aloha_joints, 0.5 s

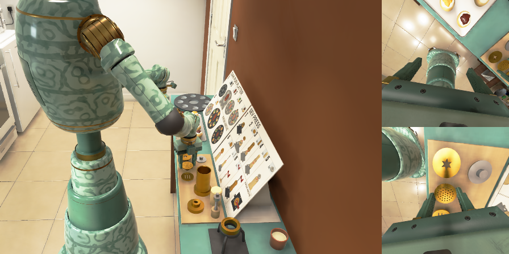R joints 30 36 -71 82 65 -77 -12, 349 -227 29, 0 -1 -100, 99 -14 0, 51. L joints 12 -5 -34 92 50 -131 83, 346 35 142, 0 0 -100, 0 -100 0, 110. Torso joints 528. Base. Camera -252 -1186 881, 46 73 -51, 86 -51 4
[0.214, -0.086, -0.596, 1.605, 0.869, -2.284, 1.440, 1.00, 0.529, 0.621, -1.242, 1.428, 1.136, -1.346, -0.203, 0.47, 0.528, 0.000, 0.000, 0.000]

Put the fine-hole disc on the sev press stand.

[0.214, -0.086, -0.597, 1.606, 0.869, -2.283, 1.441, 1.00, 0.566, 0.741, -1.224, 1.655, 1.232, -1.492, -0.116, 0.37, 0.528, 0.000, 0.000, 0.000]
